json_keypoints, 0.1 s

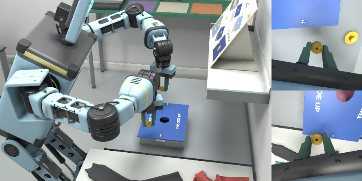R 470 -129 135, 0 0 -100, 95 32 0, 28. L 506 152 134, -1 -1 -100, -94 34 1, 28. Base. Camera 597 -1306 1041, -13 84 -53, 99 13 -2
{"right": {"points": [469.9, -128.5, 254.7, 447.3, -136.8, 134.7, 492.7, -121.3, 134.7]}, "left": {"points": [507.1, 152.2, 254.0, 483.7, 159.7, 134.1, 528.7, 143.3, 133.9]}, "base": [0.0, 0.0, 0.000]}

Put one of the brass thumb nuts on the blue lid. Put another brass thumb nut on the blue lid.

{"right": {"points": [495.7, -132.8, 255.5, 476.2, -140.4, 135.5, 515.4, -125.9, 135.5]}, "left": {"points": [521.5, 125.0, 254.7, 502.1, 131.3, 134.6, 540.6, 116.8, 134.7]}, "base": [0.2, 0.2, 0.000]}
